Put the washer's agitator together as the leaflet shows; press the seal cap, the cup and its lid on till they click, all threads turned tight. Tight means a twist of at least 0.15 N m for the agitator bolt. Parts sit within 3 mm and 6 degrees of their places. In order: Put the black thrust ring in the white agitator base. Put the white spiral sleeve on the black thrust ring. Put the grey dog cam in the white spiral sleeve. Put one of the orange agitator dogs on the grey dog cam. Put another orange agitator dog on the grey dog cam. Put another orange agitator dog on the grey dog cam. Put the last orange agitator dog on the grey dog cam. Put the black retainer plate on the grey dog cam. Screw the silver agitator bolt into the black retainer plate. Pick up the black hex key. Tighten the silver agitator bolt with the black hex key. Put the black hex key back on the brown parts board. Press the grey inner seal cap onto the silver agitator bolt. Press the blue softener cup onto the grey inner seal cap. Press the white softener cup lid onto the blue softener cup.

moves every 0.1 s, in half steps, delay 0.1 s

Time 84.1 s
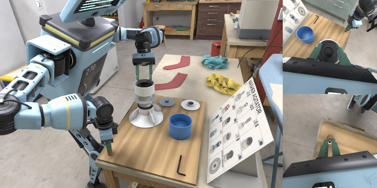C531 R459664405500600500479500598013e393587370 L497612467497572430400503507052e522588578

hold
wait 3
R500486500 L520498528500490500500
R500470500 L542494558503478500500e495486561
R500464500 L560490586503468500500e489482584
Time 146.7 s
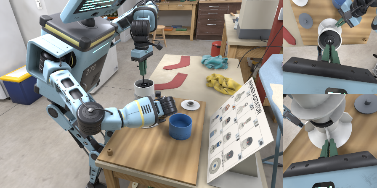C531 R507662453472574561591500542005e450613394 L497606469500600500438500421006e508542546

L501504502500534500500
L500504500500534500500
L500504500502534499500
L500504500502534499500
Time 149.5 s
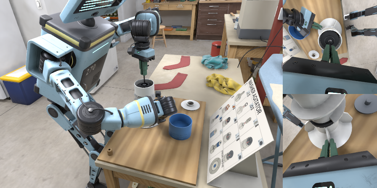C531 R507662453472574561591500542005e450613394 L497606469500600500439500579006e514555545

L502504499500534500500
L502504499500534500500
L502504499500534500500e500500500
L500504500500534500500
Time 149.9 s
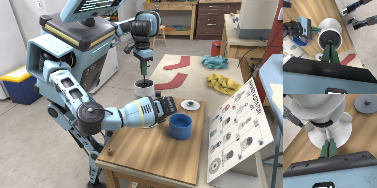C531 R507662453472574561591500542005e450613394 L498606469500600500462500592006e514556545

L500504500500534500500
L500504500500534500500
L500504500500532500500
L500504500500532500500
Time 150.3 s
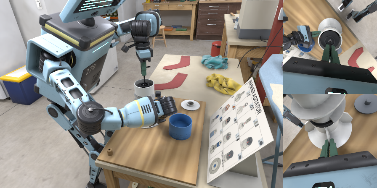C531 R507662453472574561591500542005e450613395 L497606469500600500486500599006e514557544

L500504500501534502500
L500504500501534502500
L499504498500534500500
L499504498500534500500
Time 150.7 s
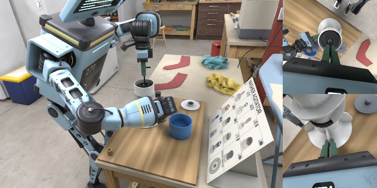C531 R507662453472574561591500542005e450613395 L498606469500600500512500599006e514558544

L499504498500534500500
L500504500498534501500
L499504498498534501500
L499504498501534502500
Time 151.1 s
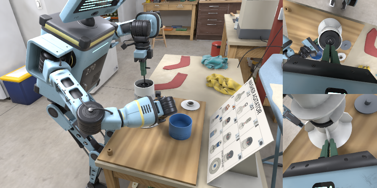C531 R507662453472574561591500542005e450613395 L497606469500600500537500593006e515560544

L499504498501534502500
L499504498500534500500
L499504498500534500500
L499504498500534500500
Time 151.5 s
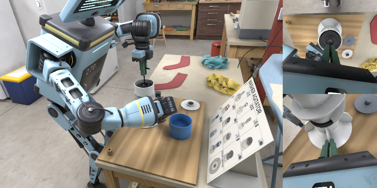C531 R507662453472574561591500542005e450613395 L497606469500600500560500580006e515561543

L499504498500534500500
L499504498500534500500
L499504498498534501500
L499504498498534501500
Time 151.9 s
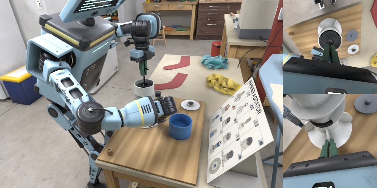C531 R507662453472574561591500542005e450613395 L497606469500600500579500562006e515562543

L498504501500534500500
L498504501500534500500
L498504501501534502500
L500504500501532502500
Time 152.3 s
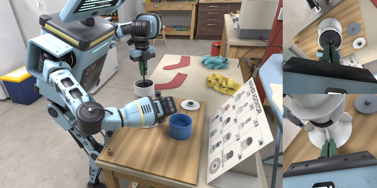C531 R507662453472574561591500543005e450613395 L497606469500600500592500539006e515563543

L499504498501532502500
L497504500500534500500e500500500
L497504500500534500500
L498504501500534500500
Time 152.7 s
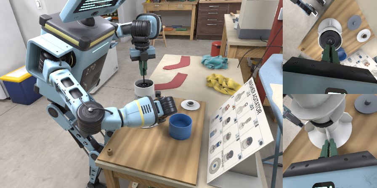C531 R507662453472574561591500543005e450612395 L497606469500600500599500515006e515564543

L500504500501532502500
L500504500501520502500
hold
hold
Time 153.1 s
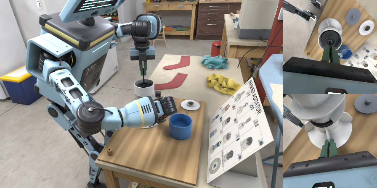C531 R507662453472574561591500543005e450612395 L497606469500600500600500500006e515564543

L499504498500506500500
L499504498500512500500
L500504500500508500500
hold
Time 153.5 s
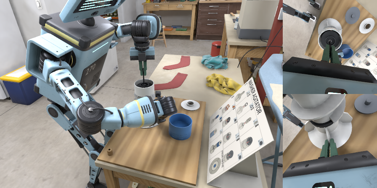C531 R507662453472574561591500543005e450612395 L497606469500600500600500494006e515564543

L500504500500500500500
hold
L500502500
L500496500
L500488500500492500500
L500488500500452500500
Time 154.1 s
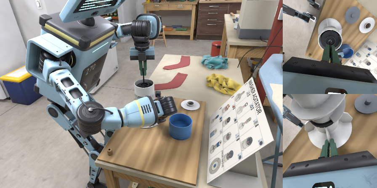C531 R507662453472574561591500543005e450612395 L497606469500600500600500494006e515564543

L500496500500408500500
L500500500500388500500e498482504
L502500499500386500500
L503498500500386500500
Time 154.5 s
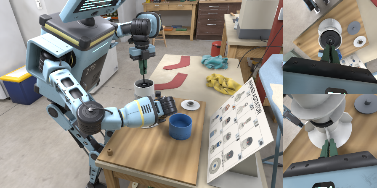C531 R507662453472574561591500543005e450613395 L497605469500600500581500559006e515560543

L501498502500386500500
L501500502497386500500e496476508
L500500500497386500500
L500498500500384500500
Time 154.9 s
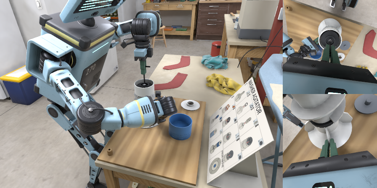C531 R507662453472574561591500543005e450613394 L497605469500600500507500600006e514556545

L501498502500384500500
L500500503500386500500
L500500503498386501500e494474508
L500500500498386501500
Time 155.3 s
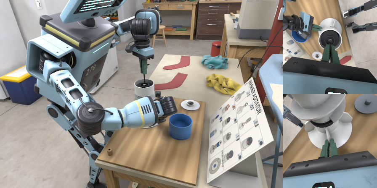C531 R507662453472574561591500543005e450613394 L497605469500600500427500569006e513551545

L498498501500386500500
L498500501500386500500
L497500500500384500500e487470503
L500500500500384500500
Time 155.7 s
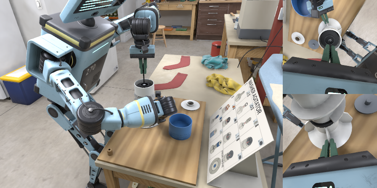C531 R507662453472574561591500543005e450613394 L497605470500600500401500488006e510546546

L499498498500386500500
L499498498500386500500
L499500498500386500500e479466499
L499500498500386500500
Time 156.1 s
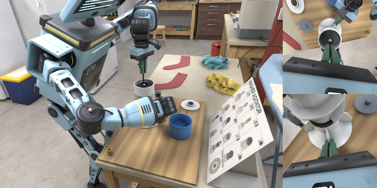C531 R507662453472574561590500543005e450613394 L497605469500600500446500416006e506539545

L499498498500388500500
L499498498500398500500
L499500498498412501500
L500500500500438500500
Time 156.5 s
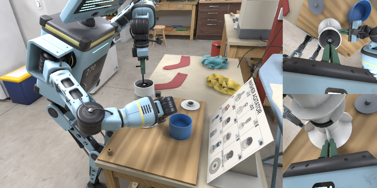C531 R507662453472574561590500543005e450613394 L497605469500600500524500403006e502533545

L500500500500462500500
L500500500500482500500
hold
L502502499
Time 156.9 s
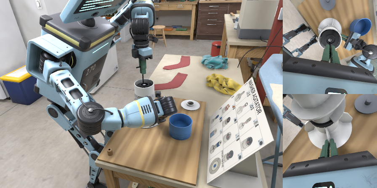C531 R507662453472574561590500543005e450613394 L497605469500600500548500412006e501532544

L502504499
L500508500
L498512501
hold
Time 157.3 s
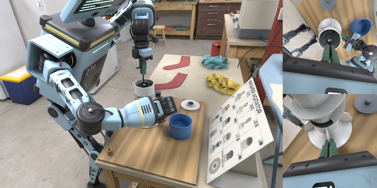C531 R507662453472574561590500543005e450613394 L497606469500600500547500412006e501532544

L500502500
hold
hold
L500500500500514500500
L500500500500528500500
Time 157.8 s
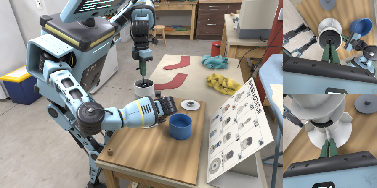C531 R507662453472574561590500543005e450613394 L497607469500600500546500411006e502533544

L500500500500534500500
L500500500500534500500e504504502
L500500500500534500500
L500500500500534500500
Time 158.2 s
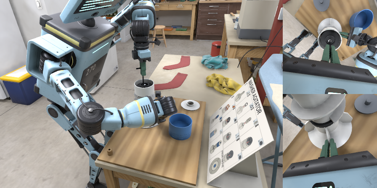C531 R507662453472574561590500543005e450613394 L497607469500600500522500402006e503534544

L500502500500534500500
L500500500500534500500
L500500500500532500500
L500502500500532500500
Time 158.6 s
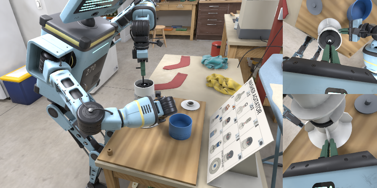C531 R507662453472574561590500543005e450613394 L497607469500600500496500400006e505537545

L501502502500534500500
L501500502500534500500
L500502500500532500500
L500502500500532500500
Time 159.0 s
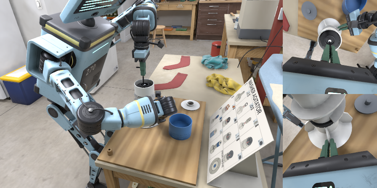C531 R507662453472574561590500543005e450613394 L497607469500600500471500404006e506539545

L500502500500534500500
L501502502500534500500
L501502502502534499500
L500502500502534499500
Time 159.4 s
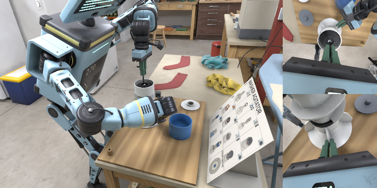C531 R507662453472574561590500543005e450613394 L497607469500600500447500415006e508541545

L500502500500534500500
L500502500500532500500
L500502500500532500500
L500502500500534500500
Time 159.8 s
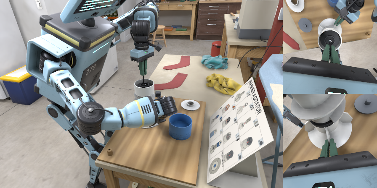C531 R507662453472574561590500543005e450613394 L497607469500600500427500431006e509543546

L500502500500534500500
L500502500500534500500e503504500
L500502500500532500500
L500502500500532500500
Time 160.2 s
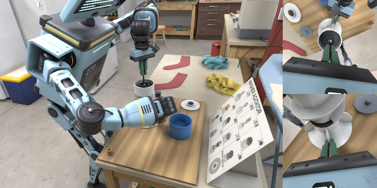C531 R507662453472574561590500543005e450613395 L497607469500600500412500453006e510545546

L500502500500534500500
L500502500500534500500
L501502502500534500500
L501502502500534500500
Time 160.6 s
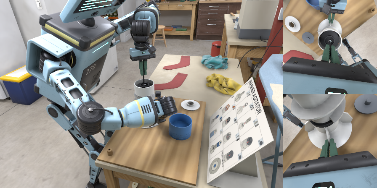C531 R507662453472574561590500543005e450613395 L497607469500600500403500477006e511547546

L500502500502532499500
L500502500502532499500
L500502500500534500500
L500502500500534500500
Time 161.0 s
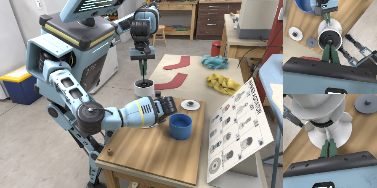C531 R507662453472574561590500543005e450613395 L497607469500600500400500503006e512549546

L500502500500534500500
L502502499500534500500
L502502499500532500500
L500502500500532500500
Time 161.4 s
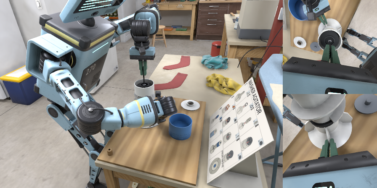C531 R507662453472574561590500543005e450613395 L497607469500600500404500529006e512551546

L500502500500534500500
L500502500500534500500
L502502499500534500500e500504497
L502502499502534499500
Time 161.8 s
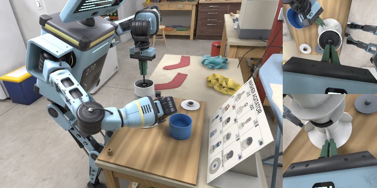C531 R507662453472574561590500543005e450613394 L497607469500600499415500552006e513552545

L502502499502532499500
L503502500500532500500
L500502500500534500500
L500502500500534500500
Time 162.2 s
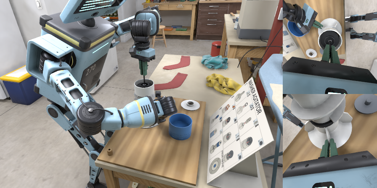C531 R507662453472574561590500543005e450613394 L498607469500600500431500572006e513554545

L500502500500532500500
L500502500500532500500
L500502500500534500500
L502502499500534500500
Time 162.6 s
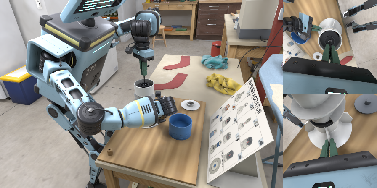C531 R507662453472574561590500543005e450613394 L497607469500600500452500588006e514555545

L502502499500534500500
L499502498500532500500
L499502498500532500500
L500502500500534500500e499500496
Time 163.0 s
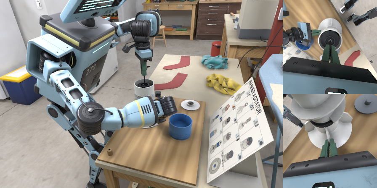C531 R507662453472574561590500543005e450613394 L497607469500600500476500597006e514557545

L500502500500534500500
L500502500500534500500
L500502500500534500500
L500502500500532500500
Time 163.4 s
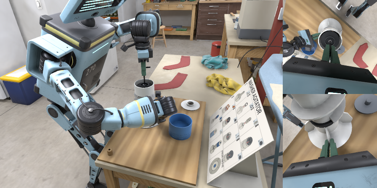C531 R507662453472574561590500543005e450613394 L497607469500600500505500600006e514558545

L499502498500532500500
L500502497500534500500
L502504499501534502500
L500504500500532500500
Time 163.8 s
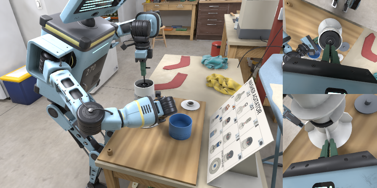C531 R507662453472574561590500543005e450613394 L497606469500600500528500596006e515559544

L500504500502532499500
L500504500502534499500
L500504500500534500500
L500504500500534500500
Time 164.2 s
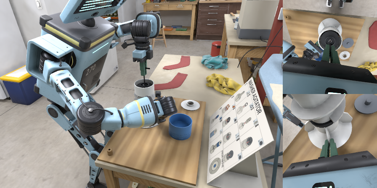C531 R507662453472574561590500543005e450613394 L497606469500600500551500586006e515560544

L500504500500534500500
L499504498500534500500
L499504498500534500500
L499504498500532500500
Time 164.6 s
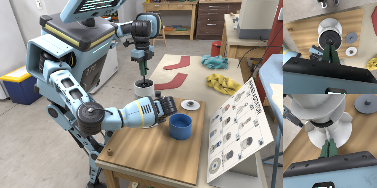C531 R507662453472574561590500543005e450613394 L497606469500600500572500570006e515562544

L499504498500532500500
L499504498500534500500e499496498
L499504498500534500500
L500504500500534500500
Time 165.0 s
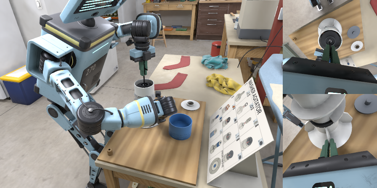C531 R507662453472574561590500543005e450613395 L497606469500600500587500549006e515561543

L498504501500534500500
L498504501500534500500
L499504498501534502500
L499504498501532502500
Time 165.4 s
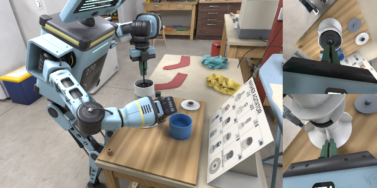C531 R507662453472574561590500543005e450613394 L497606469500600500597500525006e515563543

L498504501500532500500
L498504501500532500500
L500504500502520499500
hold
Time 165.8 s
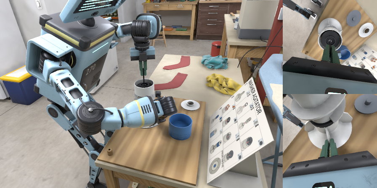C531 R507662453472574561590500543005e450613394 L497606469500600500600500502006e515564543

L500504500500500500500
hold
L500504500500500500500
L499504498500506500500
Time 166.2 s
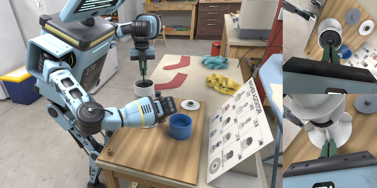C531 R507662453472574561590500543005e450613395 L497606469500600500600500500006e515564543

L499504498500510500500
hold
L500504500501502502500
hold
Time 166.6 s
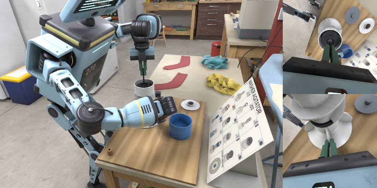C531 R507662453472574561590500543005e450613395 L497606469500600500600500495006e515564543

L498504501500500500500
hold
hold
L500494500
